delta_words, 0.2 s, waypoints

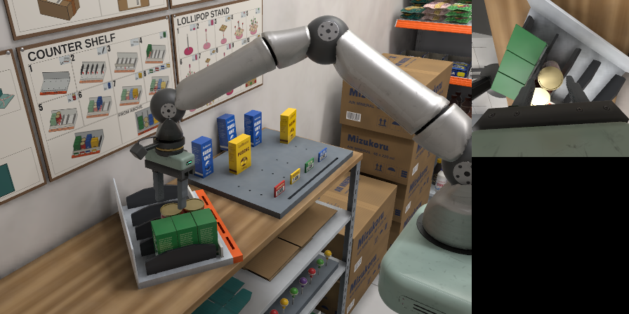R -169 555 883, -6 99 -9, -83 0 56, 58. Base. Camera 688, -1 45 89, 100 3 0

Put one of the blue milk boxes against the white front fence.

R right 8 up 25 away 16 tipnear 2 cw 8 tipleft 1 B500500500
